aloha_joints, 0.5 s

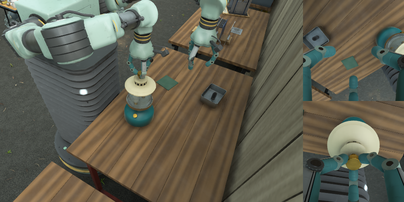R joints 115 17 -99 108 -98 99 -14, 413 -22 282, 0 0 -100, -32 -95 0, 21, tips 0 -19 146, 17 9 146, -16 9 146. L joints 113 13 -102 58 -109 119 -99, 601 100 338, 0 0 -100, -21 -98 0, 72, tips 0 44 147, 38 -22 146, -38 -22 146. Torso joints 336. Base. Camera 707 -574 790, -26 63 -73, 88 46 7
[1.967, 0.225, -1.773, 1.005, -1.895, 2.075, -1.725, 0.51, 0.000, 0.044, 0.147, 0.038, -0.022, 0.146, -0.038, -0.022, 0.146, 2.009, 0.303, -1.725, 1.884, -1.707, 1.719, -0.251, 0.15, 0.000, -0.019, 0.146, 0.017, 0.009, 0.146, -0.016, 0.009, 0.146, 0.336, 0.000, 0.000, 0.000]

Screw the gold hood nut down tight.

[1.967, 0.225, -1.773, 1.006, -1.895, 2.075, -1.723, 0.51, 0.000, 0.045, 0.147, 0.038, -0.023, 0.146, -0.039, -0.023, 0.146, 1.968, 0.305, -1.671, 1.877, -1.764, 1.796, 1.063, 0.05, 0.000, -0.007, 0.140, 0.001, 0.002, 0.137, -0.001, 0.000, 0.137, 0.336, 0.000, 0.000, 0.000]
